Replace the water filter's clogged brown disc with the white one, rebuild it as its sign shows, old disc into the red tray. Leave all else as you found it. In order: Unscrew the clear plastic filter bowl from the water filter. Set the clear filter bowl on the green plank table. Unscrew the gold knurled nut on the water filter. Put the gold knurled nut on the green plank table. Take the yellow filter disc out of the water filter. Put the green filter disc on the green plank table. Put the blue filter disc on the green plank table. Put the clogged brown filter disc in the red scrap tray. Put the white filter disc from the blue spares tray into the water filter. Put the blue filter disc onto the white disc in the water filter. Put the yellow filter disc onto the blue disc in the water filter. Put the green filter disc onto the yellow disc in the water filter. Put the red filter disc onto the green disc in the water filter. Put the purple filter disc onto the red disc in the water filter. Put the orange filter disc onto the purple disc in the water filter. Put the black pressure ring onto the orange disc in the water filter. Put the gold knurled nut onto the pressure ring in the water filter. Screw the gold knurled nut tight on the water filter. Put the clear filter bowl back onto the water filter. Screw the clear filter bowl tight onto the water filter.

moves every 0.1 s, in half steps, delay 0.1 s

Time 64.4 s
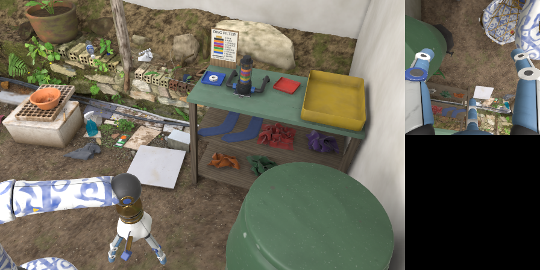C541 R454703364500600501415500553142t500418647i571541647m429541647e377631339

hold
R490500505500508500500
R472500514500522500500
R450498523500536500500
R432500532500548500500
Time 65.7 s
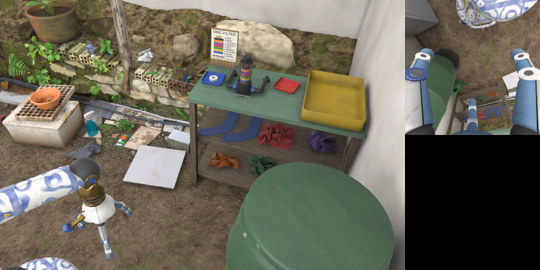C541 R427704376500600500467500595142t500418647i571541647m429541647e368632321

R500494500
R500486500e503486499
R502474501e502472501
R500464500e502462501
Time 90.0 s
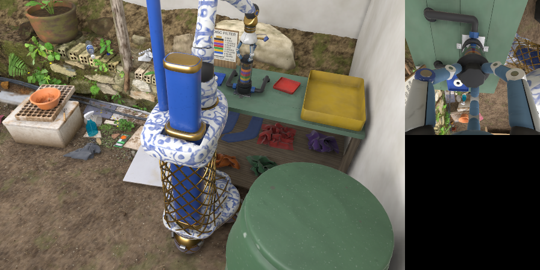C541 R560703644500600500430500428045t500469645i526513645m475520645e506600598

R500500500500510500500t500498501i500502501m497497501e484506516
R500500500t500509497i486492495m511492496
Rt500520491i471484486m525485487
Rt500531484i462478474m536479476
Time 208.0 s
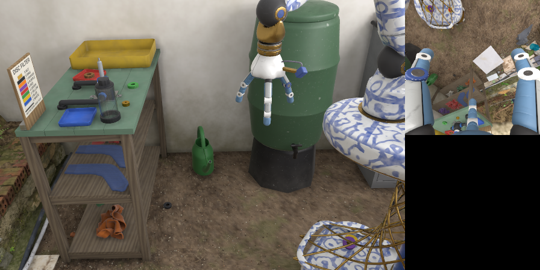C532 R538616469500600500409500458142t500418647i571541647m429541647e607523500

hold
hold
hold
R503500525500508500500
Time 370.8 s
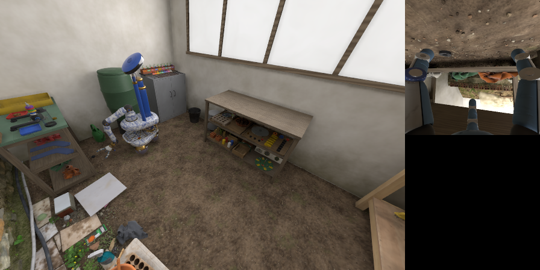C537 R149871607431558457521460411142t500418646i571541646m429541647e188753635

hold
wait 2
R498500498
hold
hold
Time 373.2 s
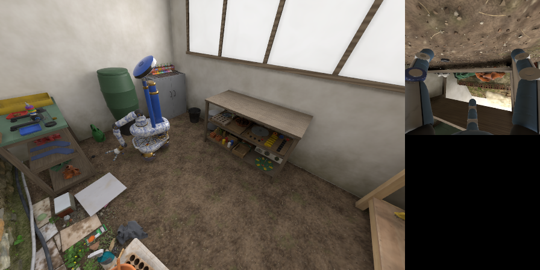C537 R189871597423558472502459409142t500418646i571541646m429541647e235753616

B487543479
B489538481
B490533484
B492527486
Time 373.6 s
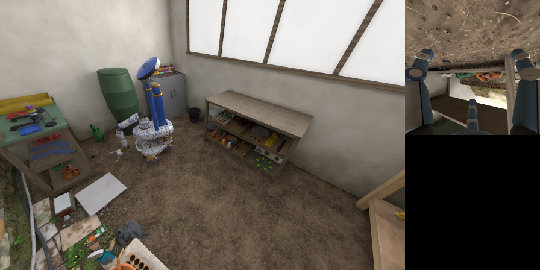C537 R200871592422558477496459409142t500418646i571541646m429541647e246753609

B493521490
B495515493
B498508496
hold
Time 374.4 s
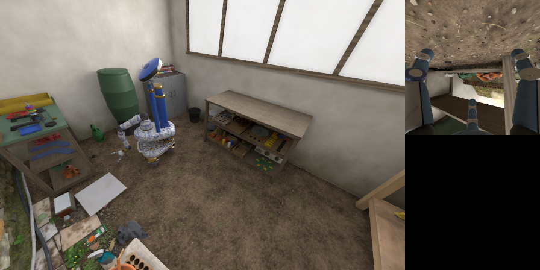C537 R204871592421558481492459409142t500418646i571541646m429541647e250753608

B497500481
B496500478
B496500473
B495500469
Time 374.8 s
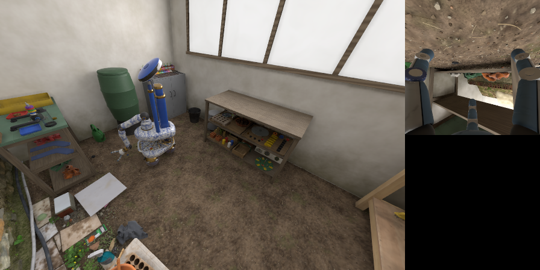C537 R203871601420558486487459410142t500418646i571541646m429541647e250753615

B494500466
B494499463
B494499459
B493500455
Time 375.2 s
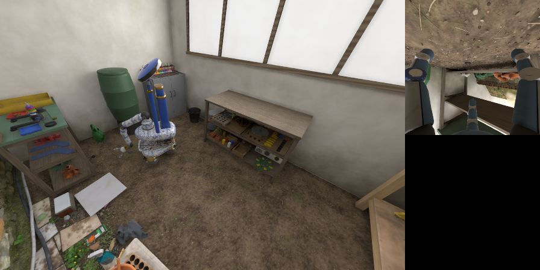C537 R203871617419558494477459411142t500418646i571541646m429541647e251753626

B492500451
B491500448
B491499446
B491500443
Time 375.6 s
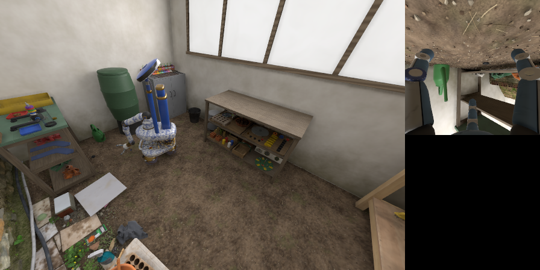C537 R205871639419558507464459416142t500418646i571541646m429541647e254753642

B491500440
B490500436
B489499434
B489499432
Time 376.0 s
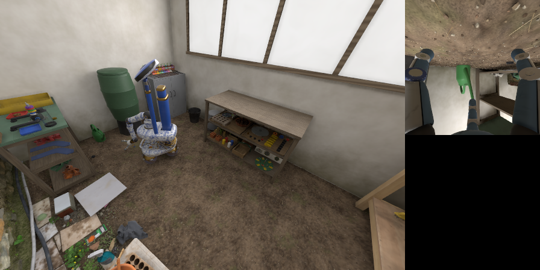C537 R212871666422558521449459424142t500418646i571541646m429541647e261753659

B488500429
B488500428
B488500425
B488500423
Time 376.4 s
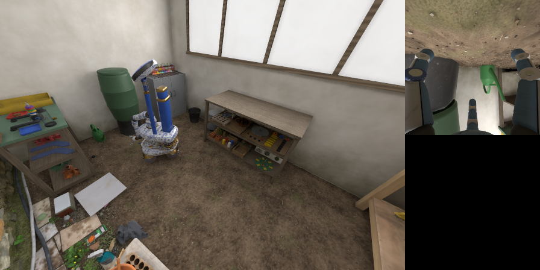C537 R226871695428558538434459437142t500418646i571541646m429541647e273753678

B487500422
B487500420
B487500418
B486500416
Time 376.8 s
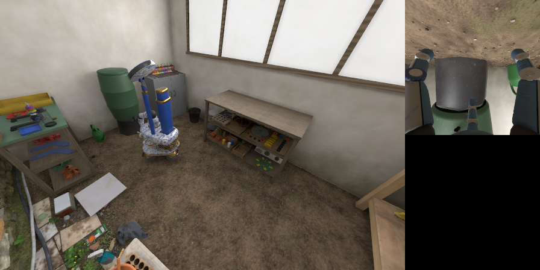C537 R249871723439558554421459455142t500418646i571541646m429541647e290753695

B486499416
B486499415
B486500413
B486500413
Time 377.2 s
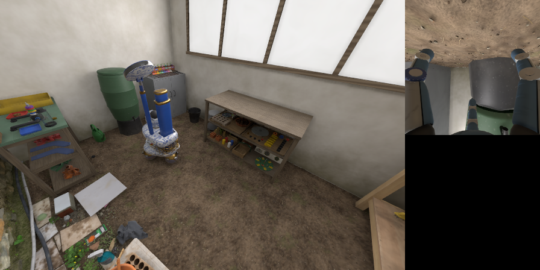C537 R285871747457558569411459479142t500418646i571541646m429541647e313753708

B486500413
B486500412
B486500411
B486500412
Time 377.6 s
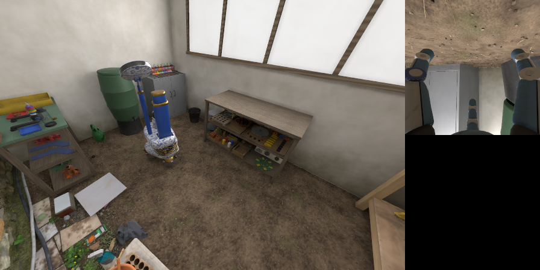C537 R317871759475558577409459501142t500418646i571541646m429541647e339753715

B486500413
B486500414
B486500414
B486500414
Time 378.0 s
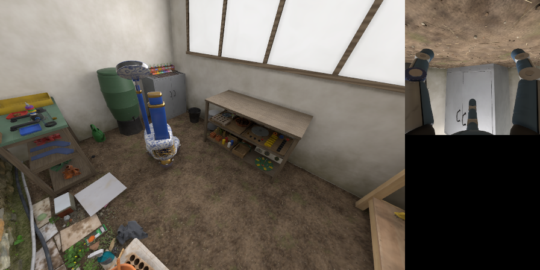C537 R356871763496558581412459525142t500418646i571541646m429541647e366753714

B486500416
B486499416
B487499418
B487500420
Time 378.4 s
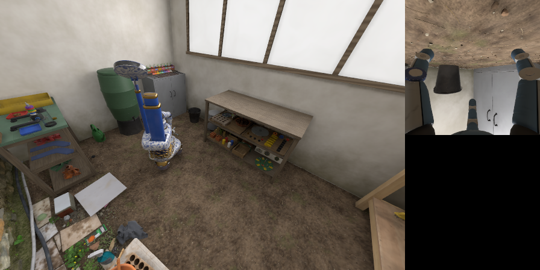C537 R394871757517558580421459546142t500418646i571541646m429541647e391753707

B487500422
B487500423
B488500424
B488500427
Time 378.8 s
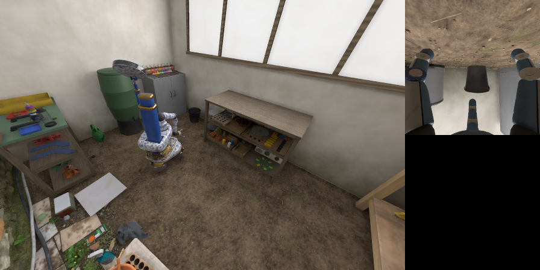C537 R426871742535558573434459564142t500418646i571541646m429541647e411753695

B489500429
B489500432
B489499434
B490499437
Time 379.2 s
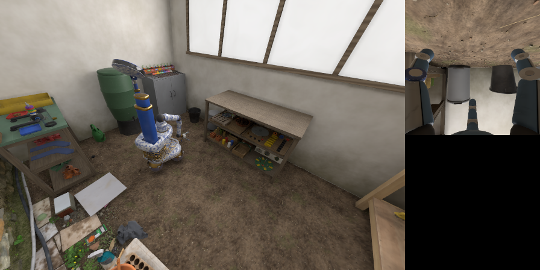C537 R451871723550558564449459576142t500418646i571541646m429541647e426753681

B490500439
B491500442
B491500445
B492499448
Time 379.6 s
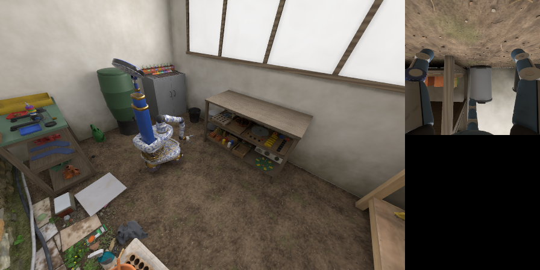C537 R470871703561558554464459584142t500418646i571541646m429541647e437753666

B492499452
B493500455
B493500458
B494500462
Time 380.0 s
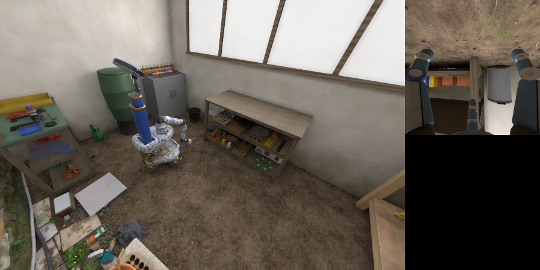C537 R481871685568558545477459588142t500418646i571541646m429541647e443753654

B494499465
B495500469
B495500473
B496500477
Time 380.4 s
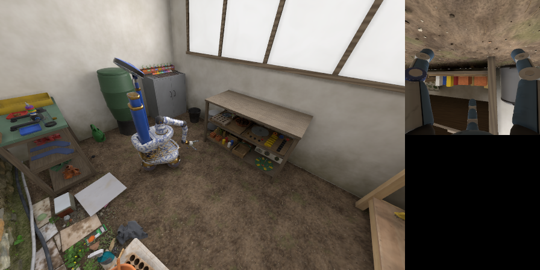C537 R488871672572558538486459590142t500418646i571541646m429541647e447753645

B497499481
B498500484
B498500488
B499500492
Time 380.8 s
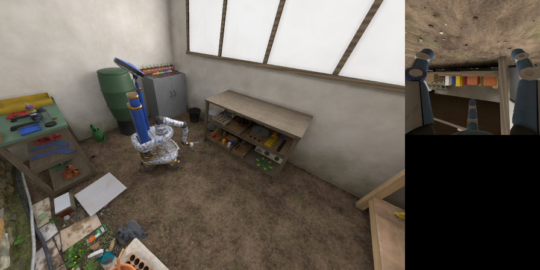C537 R491871664574558534491459591142t500418646i571541646m429541647e448753640

hold
hold
hold
B500500497
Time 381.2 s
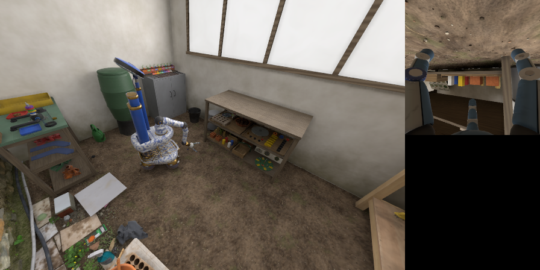C537 R491871663574558533492459591142t500418646i571541646m429541647e448753639

B500500489
B500500478
B500500467
B500500458
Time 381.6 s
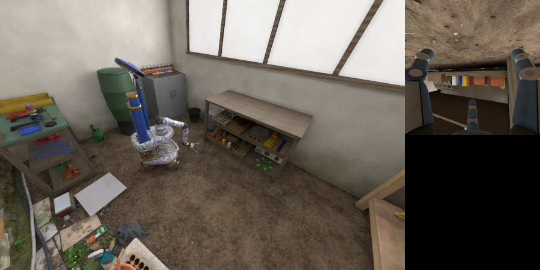C537 R495871655576558528497459591142t500418646i571541646m429541647e451753634

B500500449
B500500441
B500500434
B500500428
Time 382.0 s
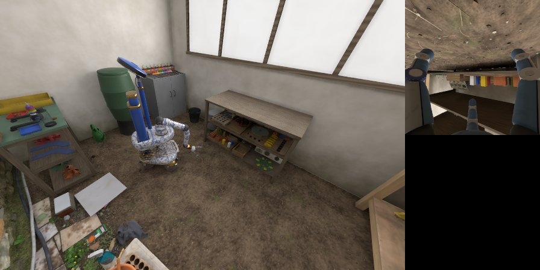C537 R503871632580558515513459590142t500418646i571541646m429541647e456753619

B500500424
B500500422
B500500421
B500500421
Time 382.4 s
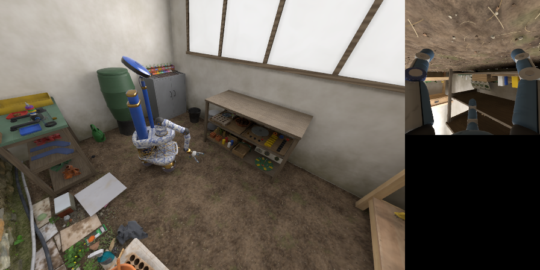C537 R507871599581558496534459585142t500418646i571541646m429541647e458753598

B500500422
B500500427
B500500432
B500500438
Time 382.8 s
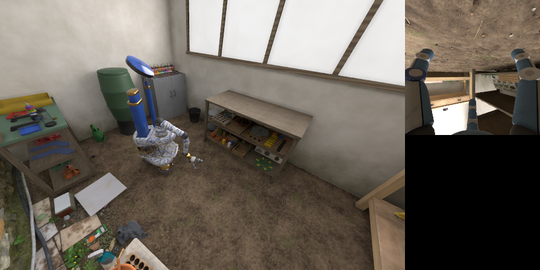C537 R504871568578558478552459575142t500418646i571541646m429541647e456753577

B500500445
B500500454
B500500464
B500500474
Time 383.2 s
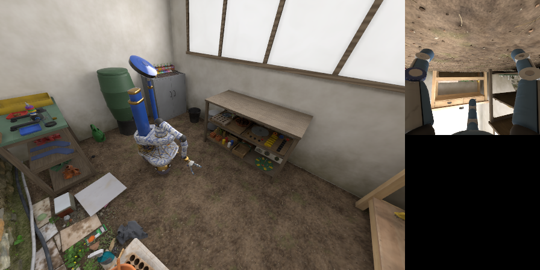C537 R498871548574558467562459567142t500418646i571541646m429541647e452753565

B500500484
hold
hold
B500500500
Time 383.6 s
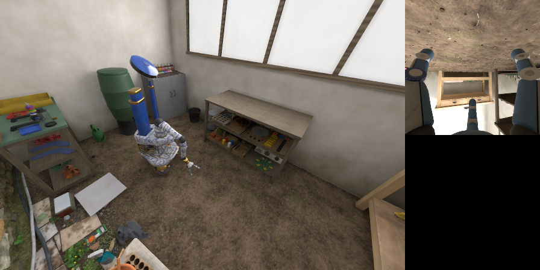C537 R497871544573558464564459565142t500418646i571541646m429541647e451753562

B501500499
B503499500
B505497501
B507496501
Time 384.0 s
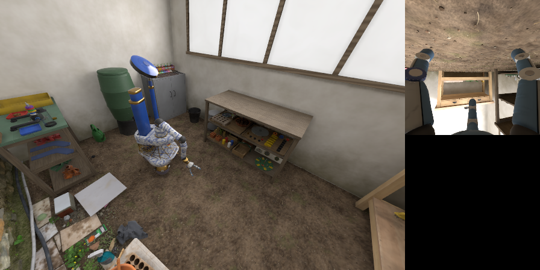C537 R498871544573558464564459565142t500418646i571541646m429541647e452753561

B509495501
B512494502
B515492502
B517491502
